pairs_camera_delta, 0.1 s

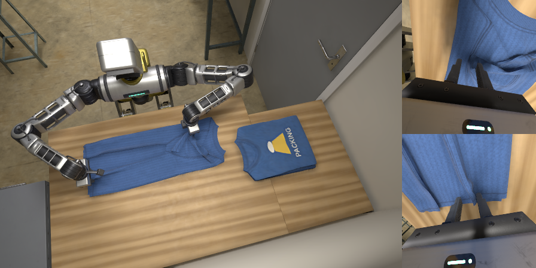R -502 193 1177, -5 28 96, 23 94 -26, 34. L -50 -28 1269, -5 28 96, 33 91 -25, 34. Base. Camera 1223, 3 -38 -93

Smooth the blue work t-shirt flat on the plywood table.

R: position x=+1 y=-3 z=-8 rotation rx=-0.7 ry=+0.2 rz=-0.1 | L: position x=+1 y=+1 z=-13 rotation rx=-0.5 ry=+0.9 rz=+2.8
